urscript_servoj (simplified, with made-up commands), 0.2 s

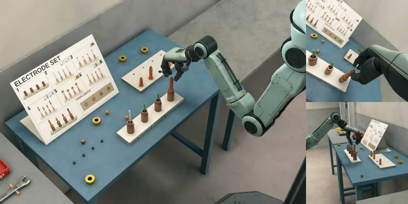R joints 20 6 125 1 -90 0, 558 -147 171, 6 -1 -100, 94 -32 6, 23, tips 19 35 149, 31 77 150, 8 78 150, -14 49 78. Torso joints 734. Base. Camera 103 1056 1402, 28 -62 -74, -91 -41 0
servoj([0.3493, 0.1047, 2.1804, 0.0233, -1.5774, -0.0060])
rq_move(204)
set_thumb([0.019, 0.035, 0.149])
set_index([0.031, 0.077, 0.150])
set_middle([0.008, 0.078, 0.150])
set_ring([-0.014, 0.049, 0.078])
set_torso([0.734])
set_base([0.000, 0.000, 0.0000])

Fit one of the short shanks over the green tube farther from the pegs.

servoj([0.3835, 0.1568, 2.1651, 0.0459, -1.6192, -0.0302])
rq_move(198)
set_thumb([0.019, 0.034, 0.149])
set_index([0.031, 0.079, 0.150])
set_middle([0.008, 0.079, 0.150])
set_ring([-0.014, 0.049, 0.079])
set_base([0.000, 0.000, -0.0001])
